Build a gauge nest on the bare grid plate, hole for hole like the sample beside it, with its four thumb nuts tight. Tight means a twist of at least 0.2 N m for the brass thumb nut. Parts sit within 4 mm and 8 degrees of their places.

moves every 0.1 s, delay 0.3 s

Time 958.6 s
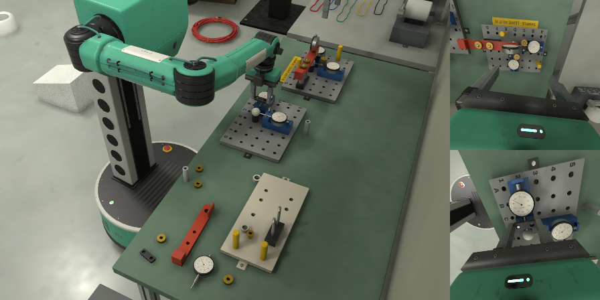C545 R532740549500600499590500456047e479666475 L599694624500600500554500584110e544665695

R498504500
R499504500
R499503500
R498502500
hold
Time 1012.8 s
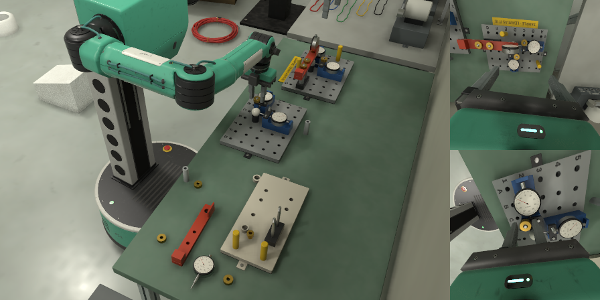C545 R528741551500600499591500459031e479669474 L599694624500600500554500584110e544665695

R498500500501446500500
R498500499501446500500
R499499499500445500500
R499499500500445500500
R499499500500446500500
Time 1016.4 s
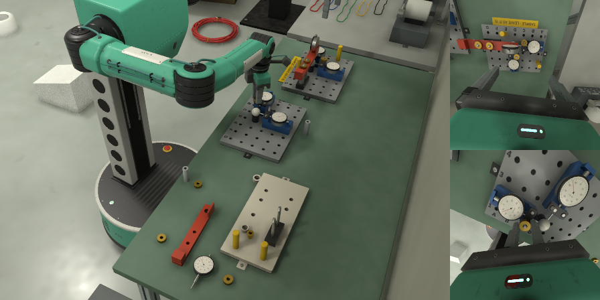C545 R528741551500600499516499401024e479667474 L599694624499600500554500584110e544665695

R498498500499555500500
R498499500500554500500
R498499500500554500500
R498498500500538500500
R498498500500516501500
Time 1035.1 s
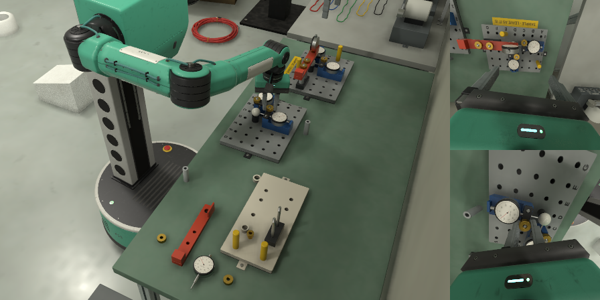C545 R538741538500600499400500504034e477665471 L599694624500600500554500584110e544665695

R499499499500476500500
R499499500500456500500
R499499500500448500500
R499499500500446500500
R499499499500445500500
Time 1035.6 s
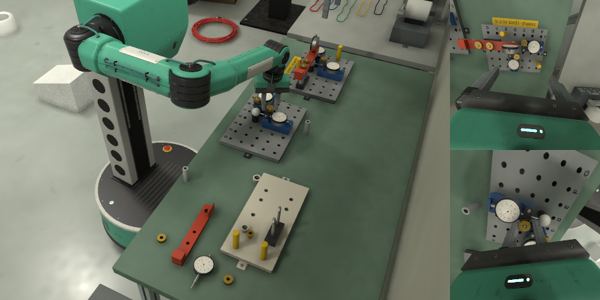C545 R538740538500600499401499488032e477665471 L599694624500600500554500584110e544665695

R499499499500445500500
R499499500501446499500
R498499500501446499500
R498499500500445500500e500501500
R499499500500446500500
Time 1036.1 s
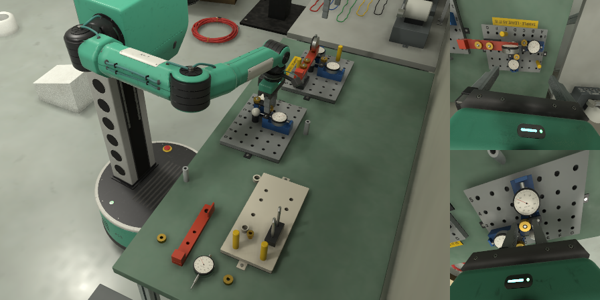C545 R538740538499600499458499409032e477668471 L599694624500600500554500584110e544665695

R499499500500446500500
R499500500500446500500
R499499500500445500500
R498499500500445500500
R498499499501446500500
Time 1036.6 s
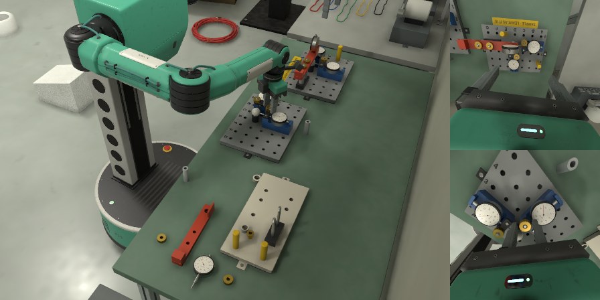C545 R538740538500600499557500418032e476669470 L599694624500600500554500584110e544665695

R499499499501446500500
R499499500500446500500
R498499500500445500500e502500503
R498499500500445500500
R499499500500446500500
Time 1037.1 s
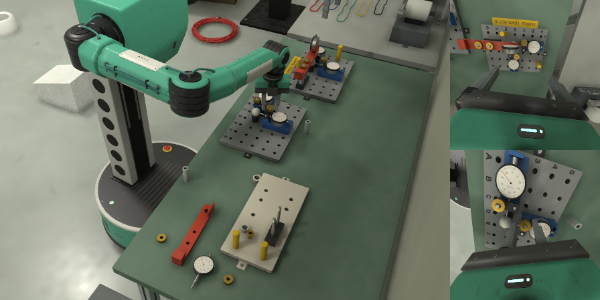C545 R538740538500600500600500508032e476671470 L599694624500600500554500584110e544665695

R499498500500446500500
R499499500501445500500
R499499499501446500500e501501501
R498500499500450500500
R498500500500469500500
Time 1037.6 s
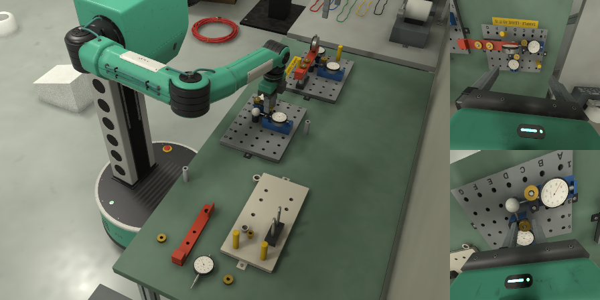C545 R538740538499600499543501590032e476671470 L599694624500600500554500584110e544666694

R499499500500489500500
hold
R498499500500500499482
hold
R499499499500501500500
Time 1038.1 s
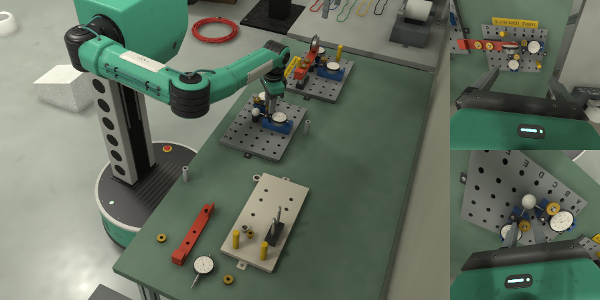C545 R538740538499600500475500597032e476671470 L599694624499600500554500584110e544665695

R499499500
R499499500500504500500
R499499500500523500500
R499499500500544500500
R499499500500552500500
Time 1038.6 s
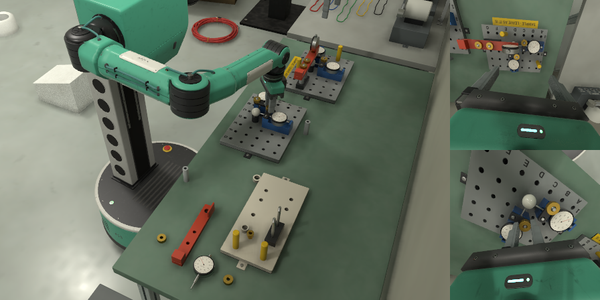C545 R538740538499600500476500597024e476671470 L599694624500600500554500584110e544665695

R499499500500554500500
R499499500500555500500
R499499500500555500500
R499499500500554500500e502496503
R499499499500555500500
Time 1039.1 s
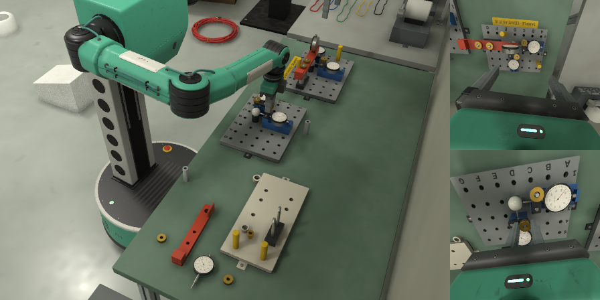C545 R538740538500600500549500587024e476671470 L599694624500600500554500584110e544665695

R499499499500555500500
R499499499500554500500
R499499500499554500500
R498499500499554501500
R498499500500555500500
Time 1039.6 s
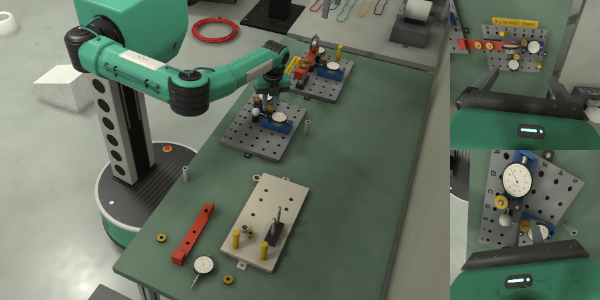C545 R538741538500600500600500502024e476670470 L599694624500600500554500584110e544666694

R498499500500555500500
R498499500500555500500
R498499500500555500500
R498499500500554500500
R498499500500554500500
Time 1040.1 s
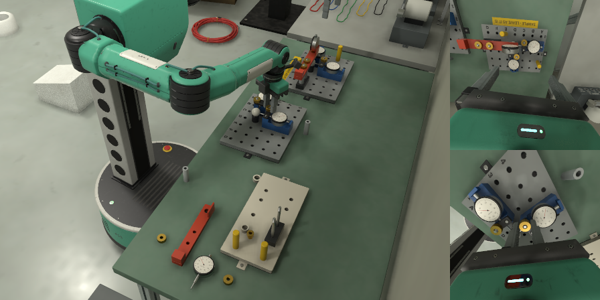C545 R539741538500600499552499415024e476669470 L599694624499600500554500584110e544666694

R498498500500554500500
R498498500500554500500e502495503
R498498500500555500500
R498498500500555500500
R498498500500555500500
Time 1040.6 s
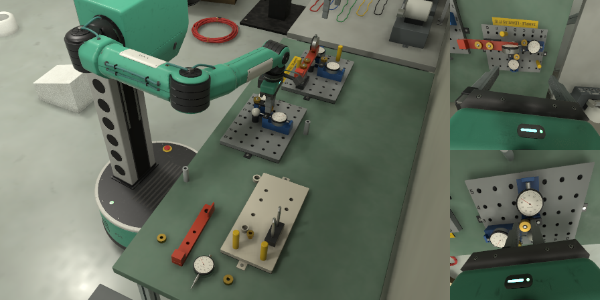C545 R538741538500600499453499412024e476668471 L599694624499600500554500584110e544666694

R498498500500551500500
R499498500500531500500
R499498500500510500500
R499498500500502500500
hold
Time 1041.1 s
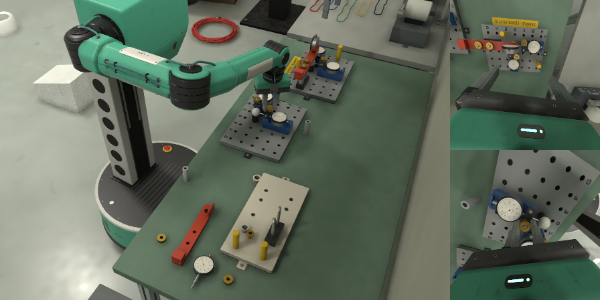C545 R538741538500600500400500495024e476665471 L599694624499600500554500584110e544665695

R498498500500500500510
R498498500500500500507
hold
hold
R499500499500498500500
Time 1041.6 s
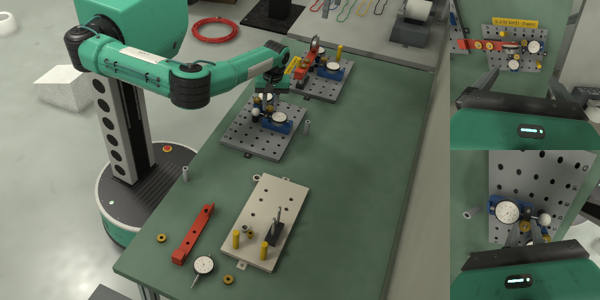C545 R538741538500600499400500504030e476665471 L599694624500600500554500584110e544665695

R499500500500492500500
R499500500500482500500
R499500500500467500500
R499500499500454500500
R499499499500449500500
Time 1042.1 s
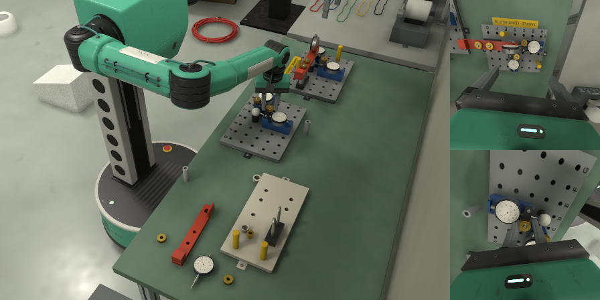C545 R538741538499600499400499499031e477665471 L599694624500600500554500584110e544665695

R499499499500447499500
R498499500501447499500e501501501
R498499500500447500500
R499498500500447500500
R499499500500447500500
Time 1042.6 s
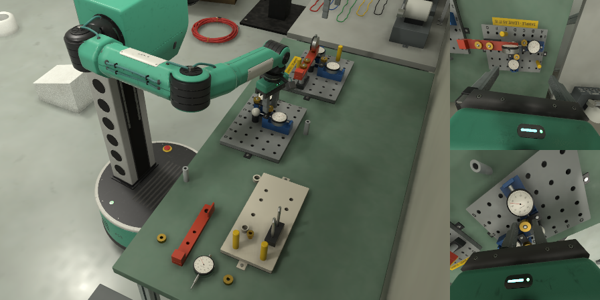C545 R539741538500600499434499425031e476667471 L599694624499600500554500584110e544665695

R499499499500447500500
R498499500501447500500
R498499500501447500500
R499499500500447500500
R499499500500447500500
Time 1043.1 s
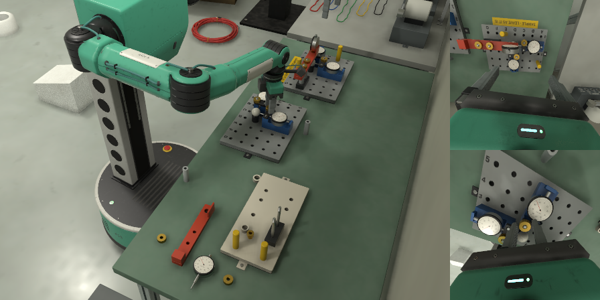C545 R539741538500600499529499404031e476668471 L599694624500600500554500584110e544665695

R499499500500448500500
R499499499500448500500e500500500
R498499500500447500500
R498500500501447500500
R498500500501447500500
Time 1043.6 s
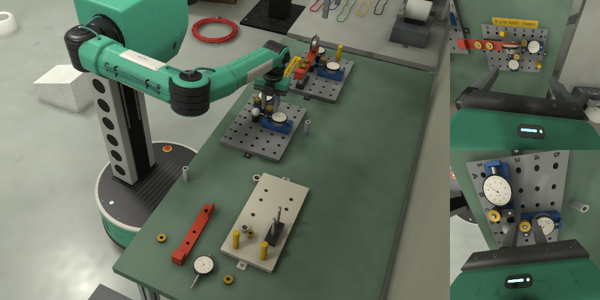C545 R538741538500600500596500473031e476670470 L599694624500600500554500584110e544665695

R499499499500447500500
R499499500500447500500
R499499500500447500500
R499499500500448500500
R499499500500447500500
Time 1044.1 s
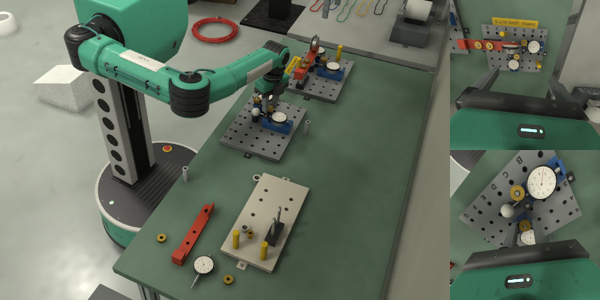C545 R538741538499600500574501567031e476671470 L599694624499600500554500584110e544665695

R498499500500451500500
R498499499500470500500
R499499499500489500500
hold
R499499500500501500482
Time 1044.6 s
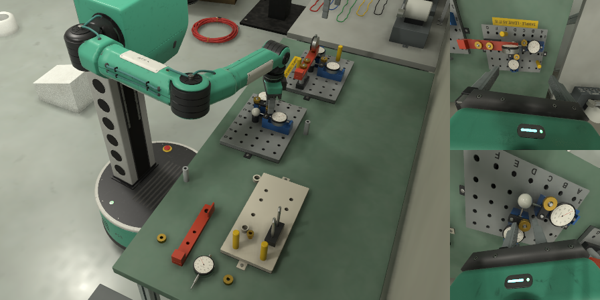C545 R538741538499600499484500599031e476672470 L599694624500600500554500584110e544665695

hold
hold
hold
R498499500500504499500
R498499500500523499500e500497501 Le501499498
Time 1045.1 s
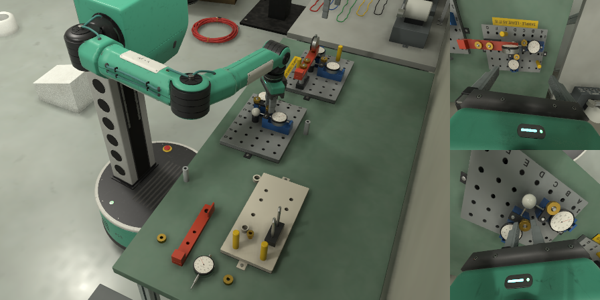C545 R538741538499600499475500597025e476672470 L599694624500600500554500584110e544665695

R498499500500543500500
R498499500500552500500
R498499500500554500500
R498499500500555500500
R498499500500555500500
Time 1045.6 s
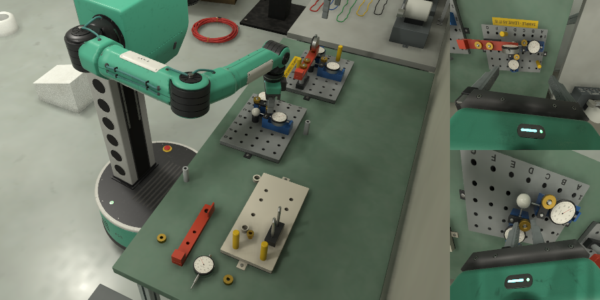C545 R539741538500600500510500600025e476671470 L599694624499600500554500584110e544664695

R498499500500554500500
R499499500500554500500
R499499500500554500500
R499499500500555500500e502495503
R499499500500555500500
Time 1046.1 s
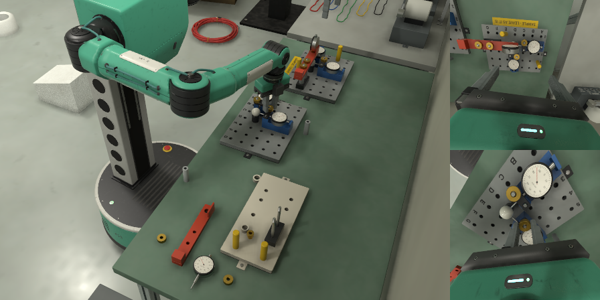C545 R538741538500600500591500542025e476671470 L599694624500600500554500584110e544664695

R499499500500554500500
R499498500500554500500
R499498500500554500500
R499498500500555500500
R499499500500555500500
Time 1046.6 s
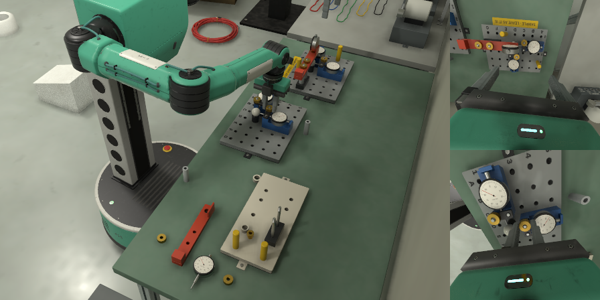C545 R538741538500600500582500443025e476669470 L599694624500600500554500584110e544664695

R499499500500554500500
R499498500500554500500
R499498500500554500500
R499498500499555500500
R499498500499555500500
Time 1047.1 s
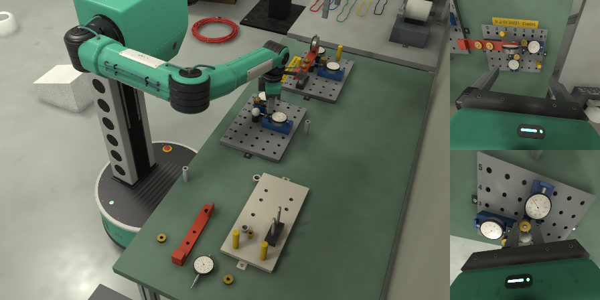C545 R538741538500600500492500400025e476668470 L599694624500600500554500584110e544664695

R499498500500555500500
R499498499500554500500
R499498499500551500500
R498498500500532500500
hold
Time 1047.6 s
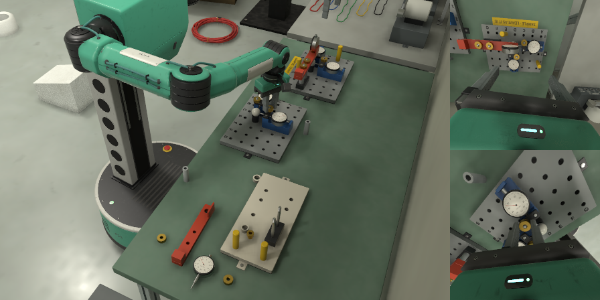C545 R538741538500600499410499456025e477667471 L599694624499600500554500584110e544664695

hold
R498498500500500500500
hold
R499498500500500500510
R499498500500500500507
hold
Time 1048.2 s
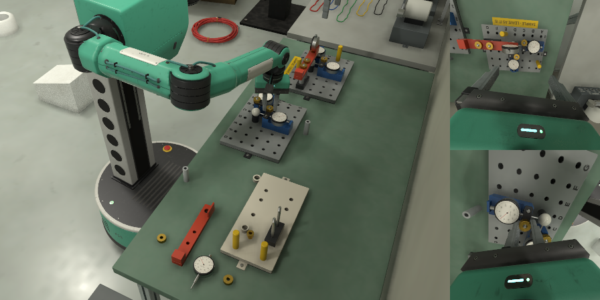C545 R538741538500600500400500503025e476666471 L599694624499600500554500584110e544664695

hold
R498500499500496500500
R498499499500477500500
R499499499500457500500e501502501
R499499500500448500500 Le502503498
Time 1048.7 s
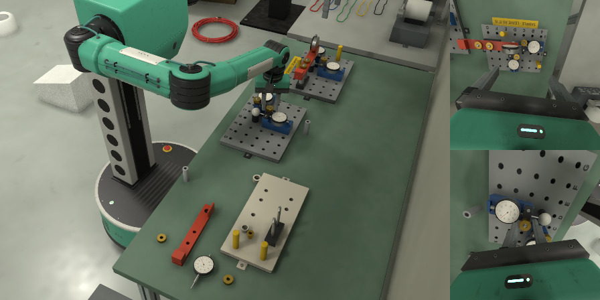C545 R539741538500600499400500503032e477666471 L599694624500600500554500584110e544664695

R499499500500446500500
R499499500500445500500
R499499499500445500500
R498499499500446500500
R498499500501446500500
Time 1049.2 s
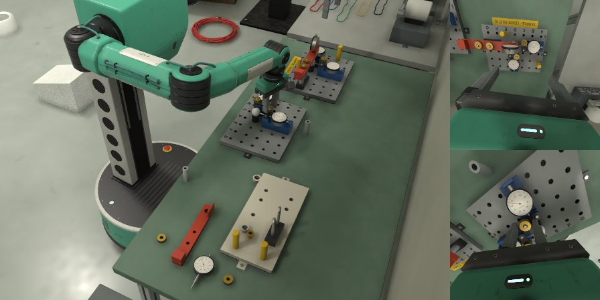C545 R539741538499600499432499426032e477667471 L599694624500600500554500584110e544665695

R499499500501446500500e500501500
R499499500500446499500
R499499500500445499500
R498500500500445500500
R498499500500446500500
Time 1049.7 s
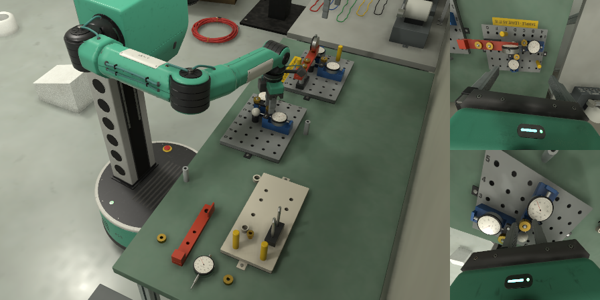C545 R539741538500600499529500404032e476668470 L599694624500600500554500584110e544665695

R499499500500446500500
R499499499500446500500
R498499500500446500500
R498499500500446500500
R499499500501445500500
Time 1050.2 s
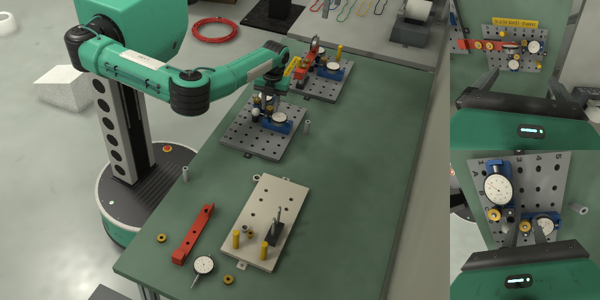C545 R539741538500600499597500477032e476670470 L599694624500600500554500584110e544665695

R499499500501445500500e501501501
R499499499500445500500 Le501501499
R498499500500446500500
R498500500500446500500
R499499500500446500500
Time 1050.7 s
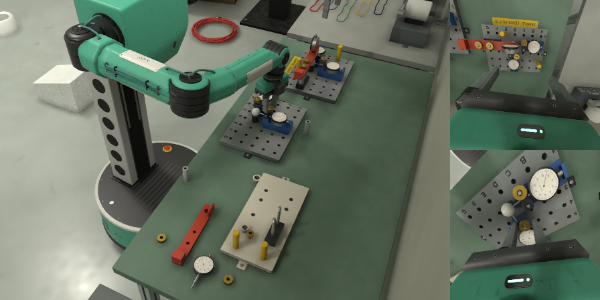C545 R539741538500600500569500573032e476671470 L599694624500600500554500584110e544664695

R499499499500449500500
R499499499500469500500
R499499500500490500500
hold
R498499500500500500482
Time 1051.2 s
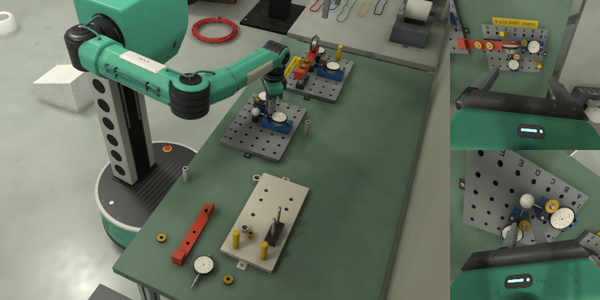C545 R538741538499600500479500598032e476672470 L599694624500600500554500584110e544665695

R498499499
hold
hold
R499499500499504500500
R499499500499523500500
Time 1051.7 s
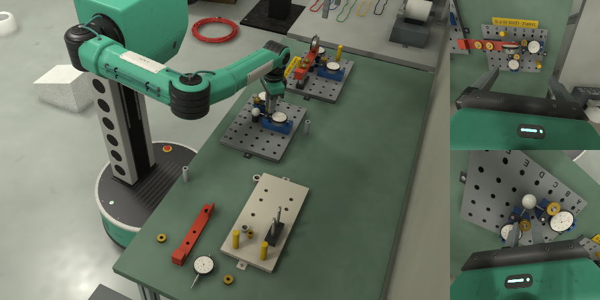C545 R538741538499600500475500597025e476672470 L599694624500600500554500584110e544665695

R499499500500544499500e500497500
R499499500500553499500
R499499500500554500500
R499499500500554500500
R499499500500554500500
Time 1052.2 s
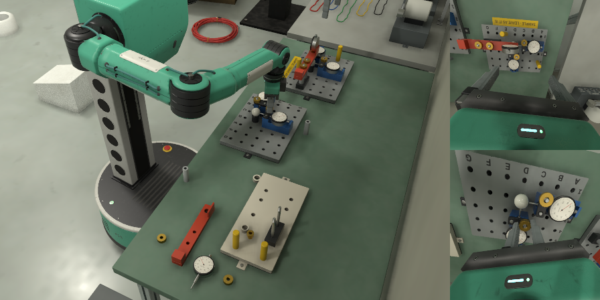C545 R538741538500600500520500598025e476672470 L599694624499600500554500584110e544665695

R499499500500555500500
R499499500500555500500e501495502
R499499500500554500500
R499499500500554500500
R499499500500555500500
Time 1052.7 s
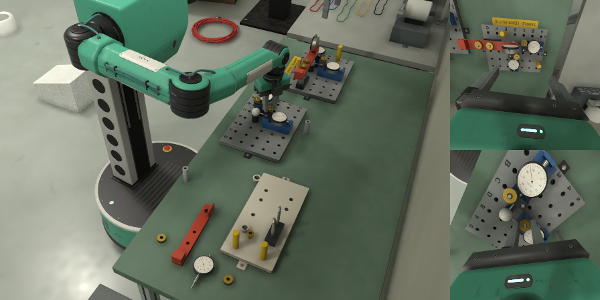C545 R538741538500600500595500532025e476671470 L599694624500600500554500584110e544664695

R499499499500555500500
R499499500500554500500
R499498500500555500500
R499498500500554500500
R499498500500554500500
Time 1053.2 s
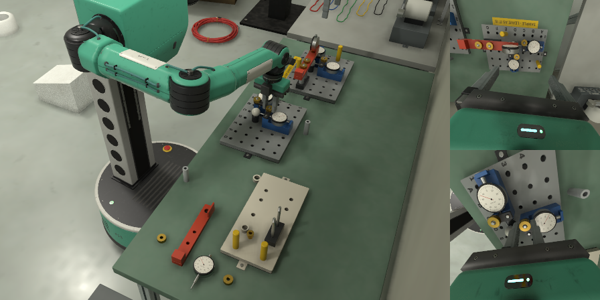C545 R538741538500600500576500435025e476669470 L599694624500600500554500584110e544665695

R499498500500555500500
R499498500500555500500
R499498500500554500500
R498499500500554500500
R498499500500554500500e502496503
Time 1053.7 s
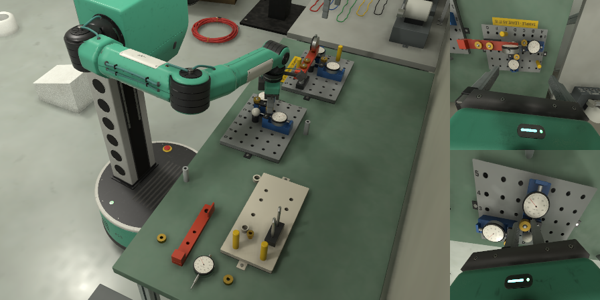C545 R538741538500600499482499402025e476668470 L599694624500600500554500584110e544665695

R499498500500554500500
R499498500499555500500
R499498500499551500500
R498498500500531500500
R498498499500511500500
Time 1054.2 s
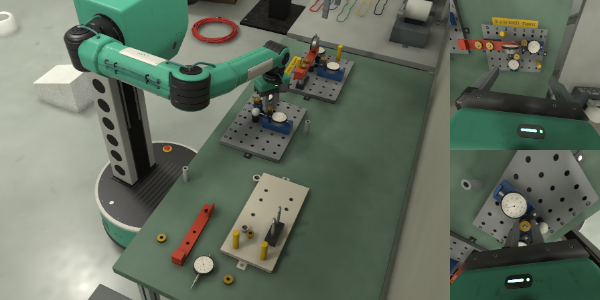C545 R538741538500600499406500466025e476667471 L599694624500600500554500584110e544665695

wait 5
R498497499
hold
hold
hold
R498497500500500500510
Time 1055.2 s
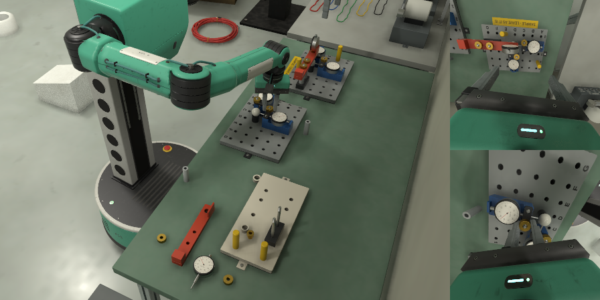C545 R538741538499600499400499504025e477666471 L599694624500600500554500584110e544665695

R498497500500500500507
hold
hold
R499501500500496500500
R499502500500488500500
R499501499500475500500
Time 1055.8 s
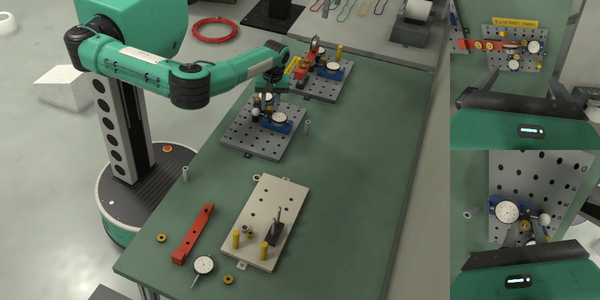C545 R538740538499600499400499504032e476665471 L599694624500600500554500584110e544665695

R499499499500459500500
R498499499500450500500
R498499500501447499500
R499499500501447499500
R499499500500447500500e501502501
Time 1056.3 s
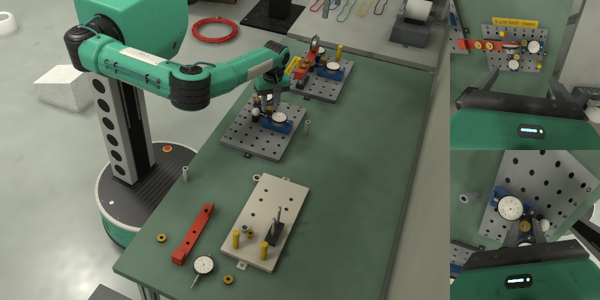C545 R538741538499600499406499466032e477667471 L599694624499600500554500584110e544665695

R499499500500447500500
R499499500500447500500
R498500500500447500500
R499499500500447500500
R499499499500448500500
